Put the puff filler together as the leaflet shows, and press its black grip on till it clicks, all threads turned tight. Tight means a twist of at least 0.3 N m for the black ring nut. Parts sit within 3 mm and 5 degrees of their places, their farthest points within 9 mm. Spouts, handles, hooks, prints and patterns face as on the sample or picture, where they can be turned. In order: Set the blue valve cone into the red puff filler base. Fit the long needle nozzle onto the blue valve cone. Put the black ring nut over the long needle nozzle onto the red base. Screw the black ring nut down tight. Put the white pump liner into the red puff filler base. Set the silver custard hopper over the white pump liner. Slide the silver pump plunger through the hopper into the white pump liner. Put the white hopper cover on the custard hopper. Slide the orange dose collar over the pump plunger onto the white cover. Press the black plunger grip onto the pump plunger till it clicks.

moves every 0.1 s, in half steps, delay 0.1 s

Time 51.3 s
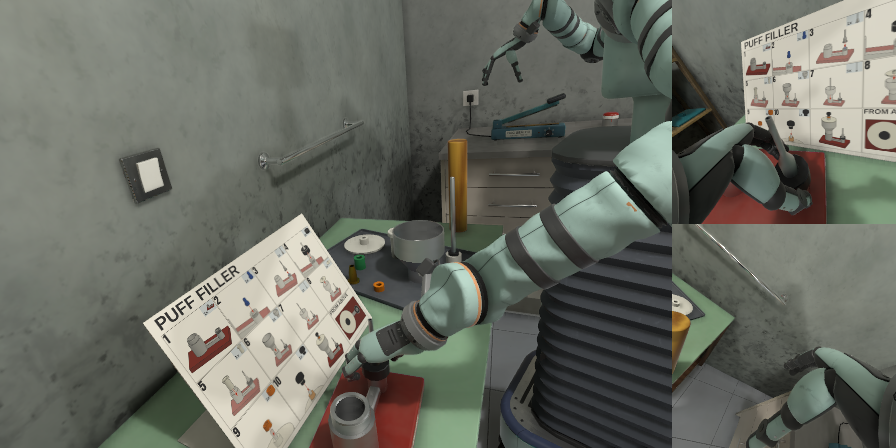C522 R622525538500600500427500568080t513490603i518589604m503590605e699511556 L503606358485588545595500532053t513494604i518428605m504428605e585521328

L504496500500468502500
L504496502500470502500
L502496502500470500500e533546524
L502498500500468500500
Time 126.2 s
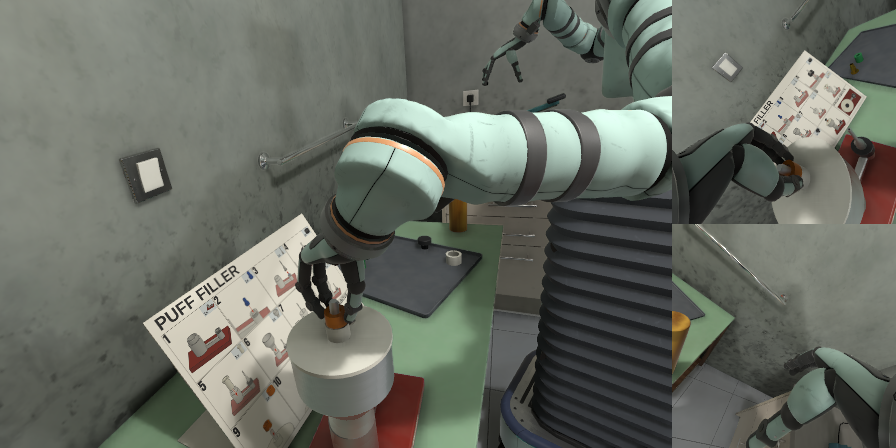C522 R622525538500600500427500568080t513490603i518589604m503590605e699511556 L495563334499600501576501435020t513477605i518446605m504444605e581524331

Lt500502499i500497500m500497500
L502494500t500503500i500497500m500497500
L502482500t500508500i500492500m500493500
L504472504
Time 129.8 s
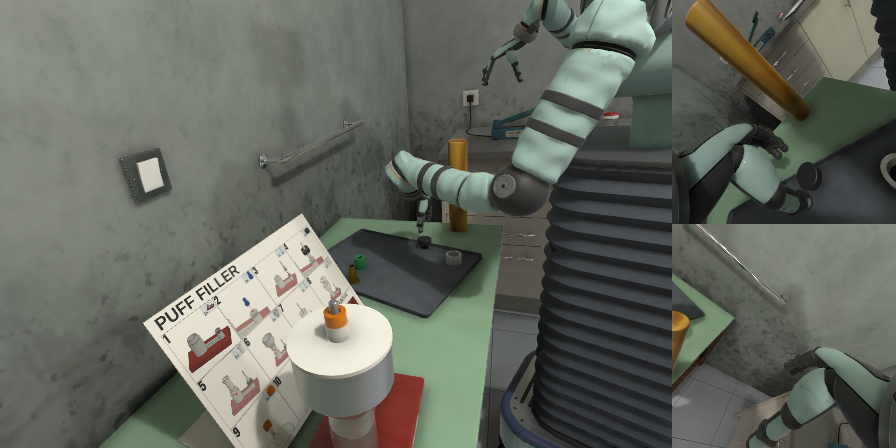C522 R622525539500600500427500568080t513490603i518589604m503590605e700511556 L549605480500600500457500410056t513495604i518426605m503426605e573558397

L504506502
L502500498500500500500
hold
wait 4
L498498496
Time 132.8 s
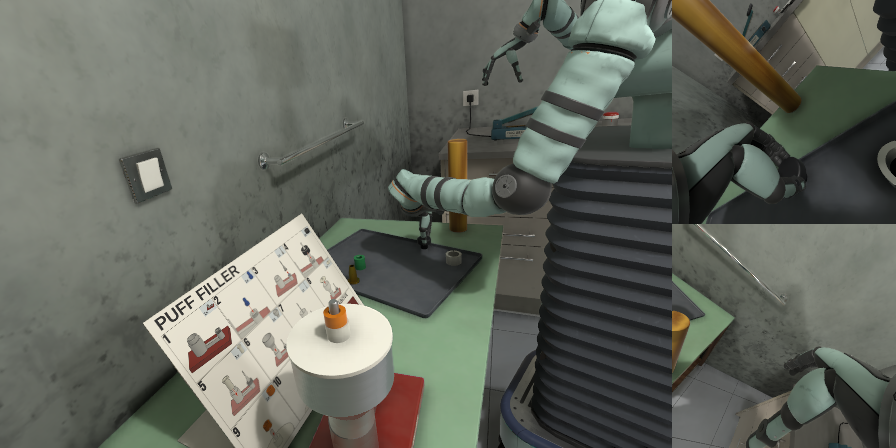C522 R622525539500600500427500568080t513490603i518589604m503590605e700511556 L550616480500600500457500410026t515480604i515441605m502440605e575559401

L500464496t500472489i499519494m501511497
L493458482
L482460463
L472460440t503470488i498520494m500513496e489494453
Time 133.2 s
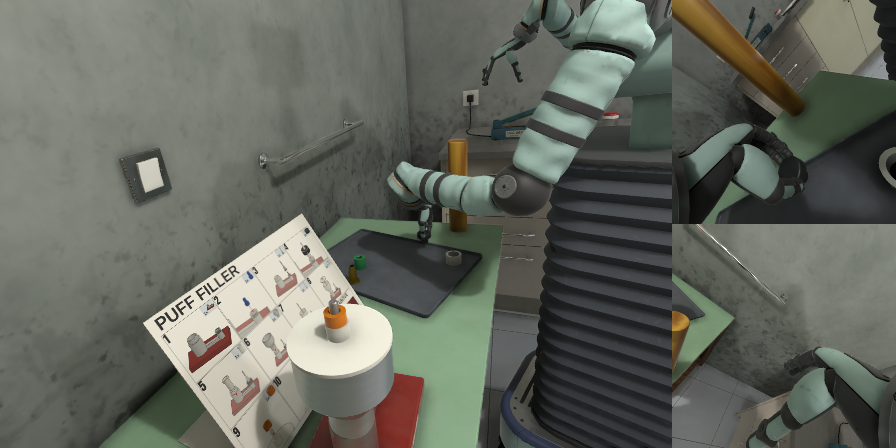C522 R622525539500600500427500568080t513490603i518589604m503590605e700511556 L549610479500600500457500410027t512480604i519441605m504439605e574559398

L461460417t504466485i498523492m500515495e488490439
L456462407t505463482i498525490m500516494e482484433
L454462407t506462481i498526489m501517494e482478431
L456462407500492500500e488476431
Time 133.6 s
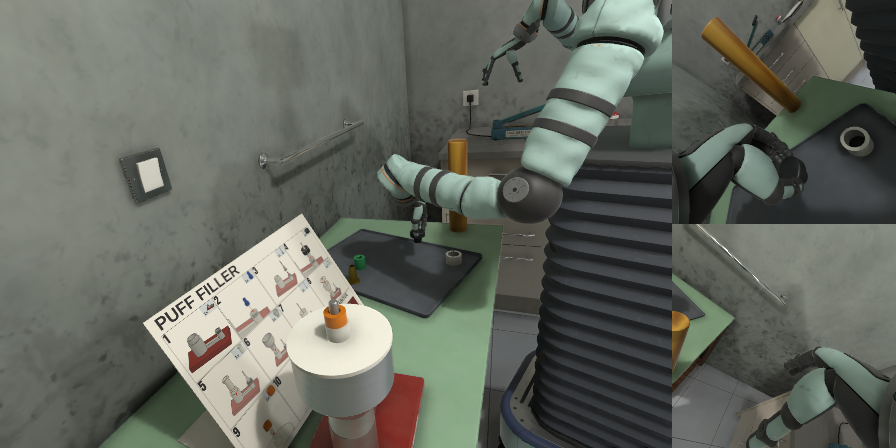C522 R622525539500600500427500568080t513490603i518589604m503590605e700511556 L541602463500600500457500410026t512479604i520442605m503439606e571556384

L458462407500484500500e494476430
L458460407500480500500e498476430
L458458407500478500500e502474434
L460456409498474500500e506470436
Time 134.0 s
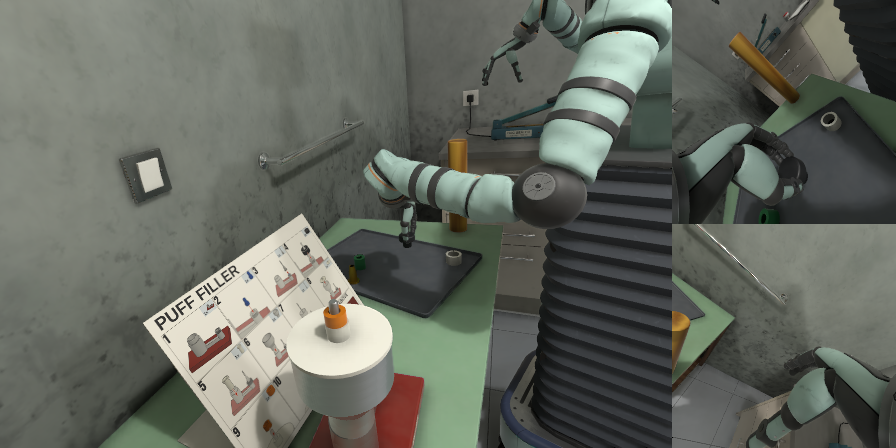C522 R622525539500600500427500568080t513490603i518589604m503590605e700511556 L531594442500600501466501406026t511479604i520442605m503439606e570551368

L462454409498472500500e510468439
L464454408500470500500e514468439
L464452408500468500500t508461481e516468441
L466452410500466500500e517468447
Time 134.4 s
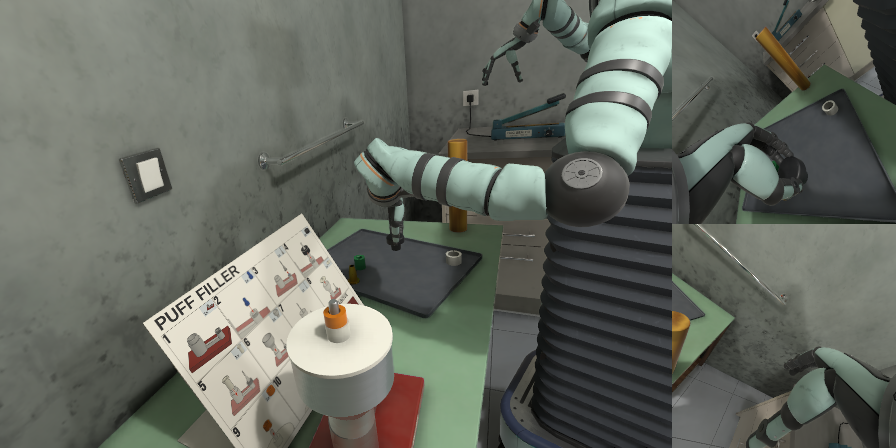C522 R622525538500600500427500568080t513490603i518589604m503590605e700511556 L522584422500600500487500401026t511479604i520442605m503439606e573544354

L466452410500466500500e519468451
L468452408500466500500e521466453
L470452406498464500500e521466457
L470452406498464500500e520468461
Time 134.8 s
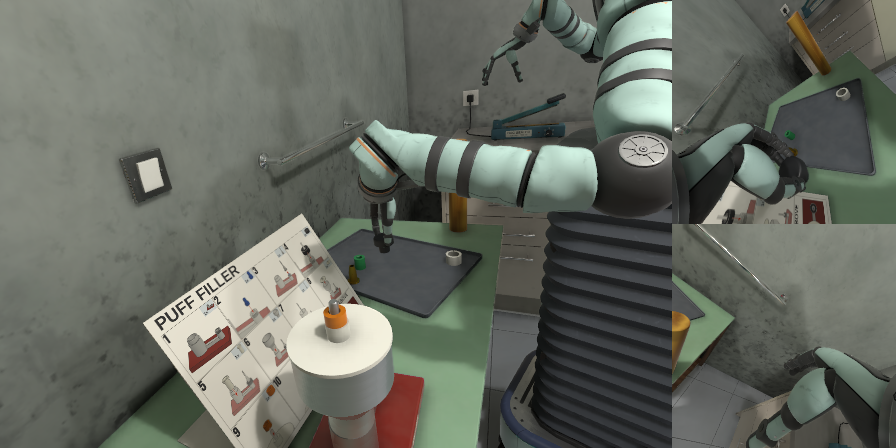C522 R622525538500600500427500568080t513490603i518589604m503590605e699511556 L515574402500600501513501401026t514480604i520442605m503440605e578537343

L472454406500464500500
L472454406500464500500
L472454406498466500500
L472456406498468500500
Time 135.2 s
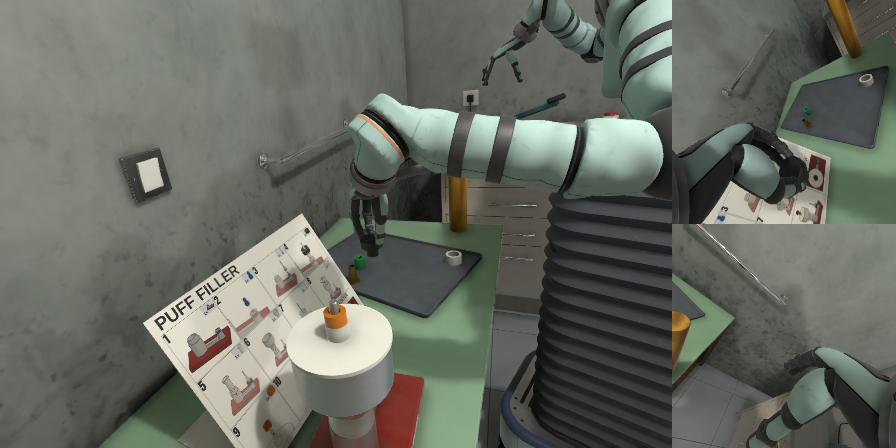C522 R622525538500600500427500568080t513490603i518589604m503590605e699511556 L508564381500600501540501408026t514480604i520442605m503440605e582530334

L474456404500468500500
L474458404500468500500e507478484
L474460402498472502500
L474464402498474502500
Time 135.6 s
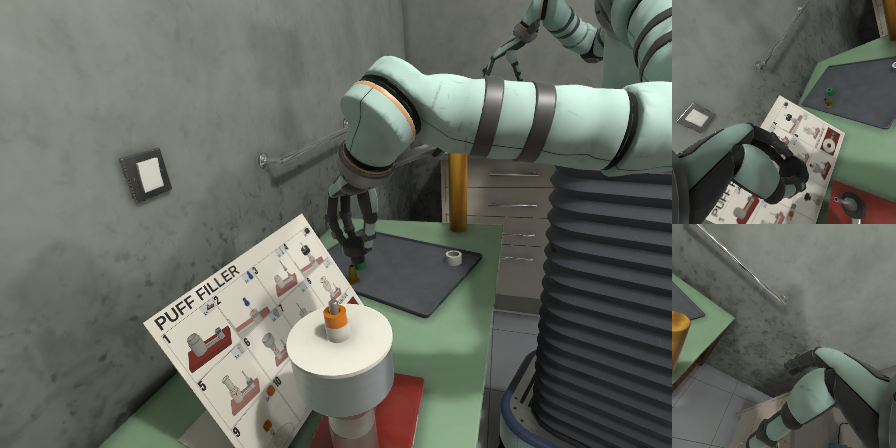C522 R622525538500600500427500568080t513490603i518589604m503590605e699511556 L502555360500600501561501421026t514480604i520442605m503440605e584523330

L474468406498478500500
L477476418498482500500
L484486435498486500500
L491496457498492500500
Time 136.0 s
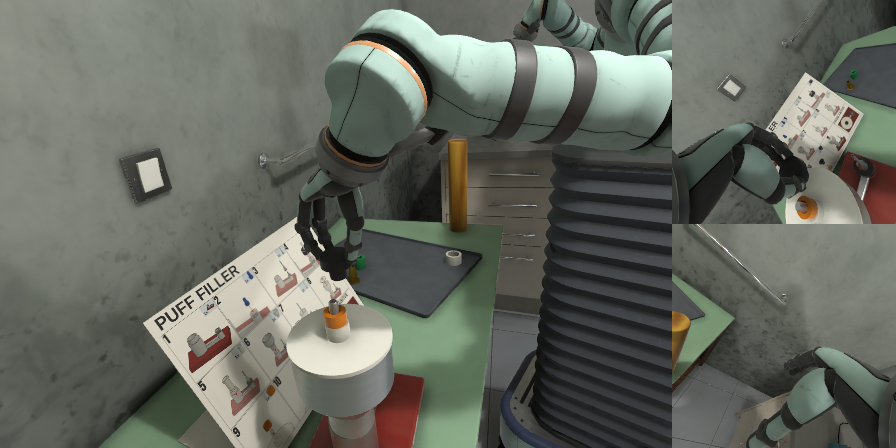C522 R622525538500600500427500568080t513490603i518589604m503590605e699511556 L496548340500600501573501432026t515480604i520442605m503440605e582517328

L496502476
L499502490
hold
hold
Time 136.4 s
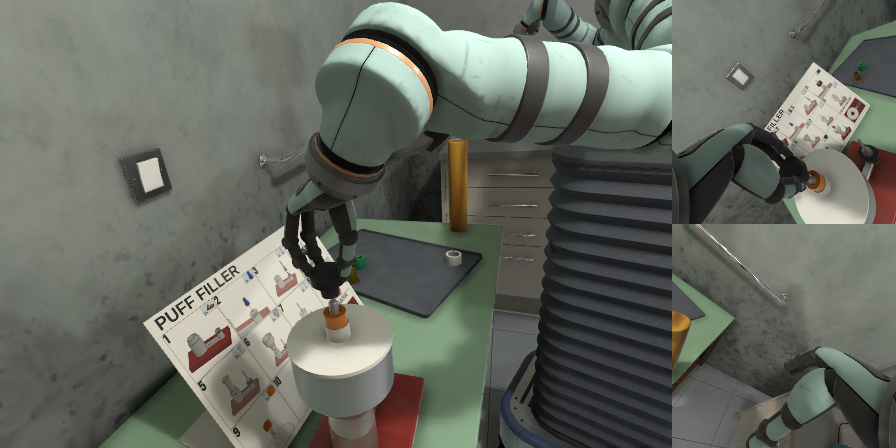C522 R622525538500600500427500568080t513490603i518589604m503590605e699511556 L494549333500600501576500435026t515480604i520442605m503440605e580516328

Lt504461480i497526489m501515494
L504496502500498500500
hold
hold
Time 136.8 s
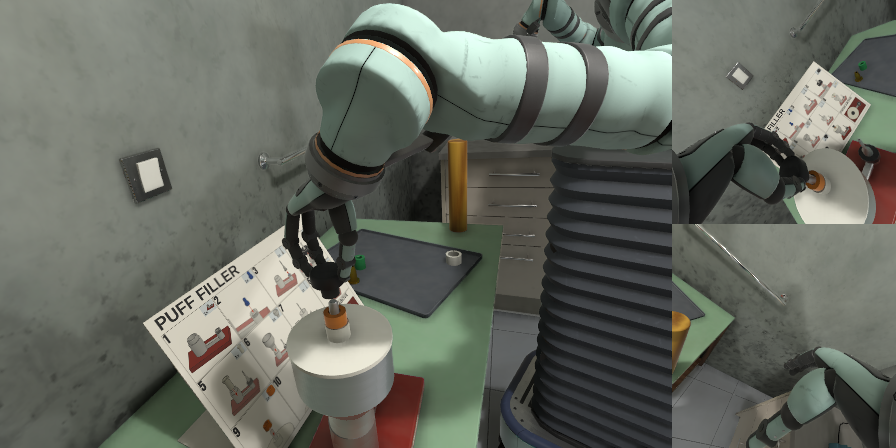C522 R622525538500600500427500568080t513490603i518589604m503590605e699511556 L494549333500600500576500435026t514480604i522443605m504440605e580516328

L502496500
hold
L504500500498500502500
L506504500496500504500
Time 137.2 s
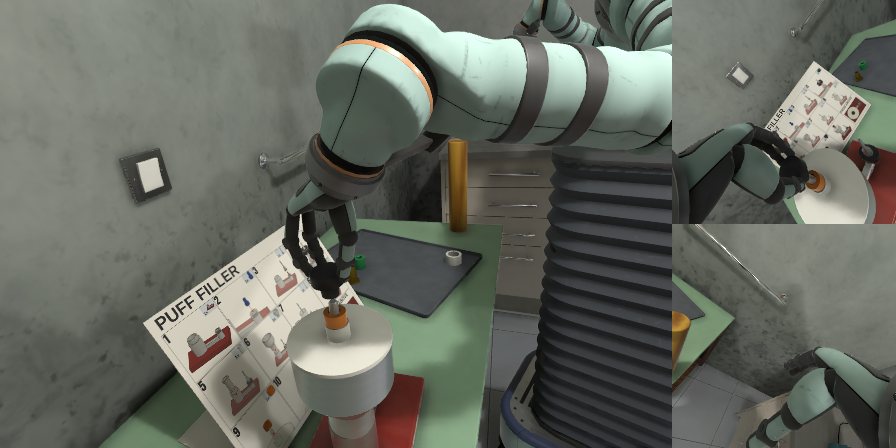C522 R622525538500600500427500568080t513490603i518589604m503590605e699511556 L494549333500600500576500435026t514480604i522443605m505440605e580516328

L504504500
L504504502
L504508502i494526488
L502508500
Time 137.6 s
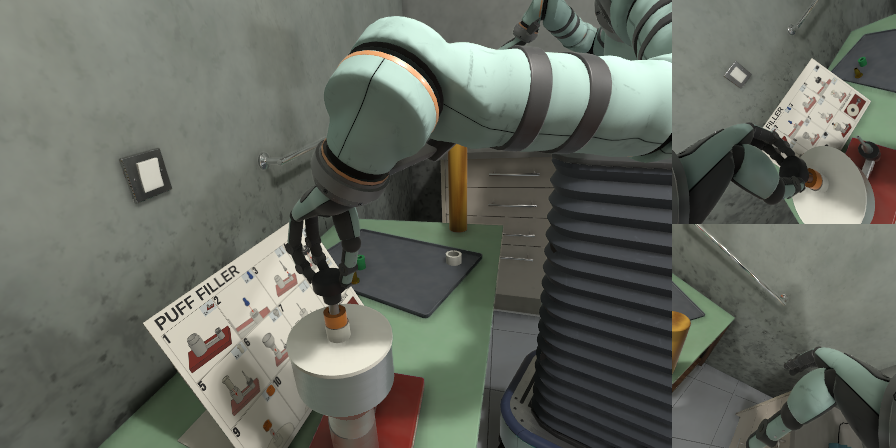C522 R622525538500600500427500568080t513490603i518589604m503590605e699511556 L494551333499600498576500435026t514480604i522443605m505440605e582518328

L502506500
L502506500
L502506500
L502506500t506461480
